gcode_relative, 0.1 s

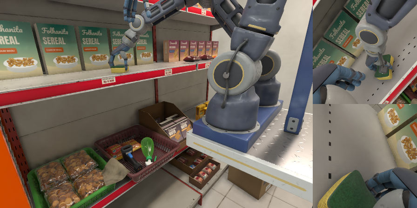R 723 187 1209, 1 1 -100, 71 71 1, 45, tips 13 9 105, 18 67 106, 3 66 105, -11 65 103. L 526 200 1398, 0 0 -100, -100 0 0, 81, tips 13 10 103, 18 -89 104, 3 -89 105, -11 -90 102. Camera 26 607 1281, 69 -65 -31, -70 -72 -4

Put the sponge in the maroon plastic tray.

T1 G91 G1 X-8.9 Y-6.1 Z9.1 A0.0 B0.0 C0.0 S30.1
